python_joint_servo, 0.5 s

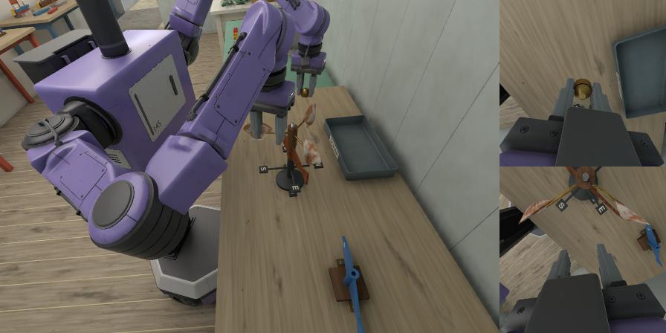R joints 95 30 108 105 -25 -141 54, 428 -68 1053, -1 -1 -100, 98 -21 0, 44. L joints 156 27 12 109 -17 -66 120, 478 271 973, 0 -1 -100, 98 -19 0, 28. Torso joints 703. Base. Camera 529 -489 1402, -24 65 -72, 96 26 -8
right.servo_j([1.652, 0.526, 1.891, 1.840, -0.444, -2.456, 0.941])
right.gripper.move(0.044)
left.servo_j([2.725, 0.464, 0.217, 1.897, -0.303, -1.153, 2.091])
left.gripper.move(0.028)
torso.move(0.703)
base.move(0.000, 0.000, 0.000)

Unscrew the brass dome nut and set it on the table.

right.servo_j([1.659, 0.196, 1.877, 1.480, -0.577, -2.439, 0.508])
left.servo_j([2.447, 0.485, 0.148, 1.893, -0.564, -0.809, 2.003])
left.gripper.move(0.000)
torso.move(0.702)
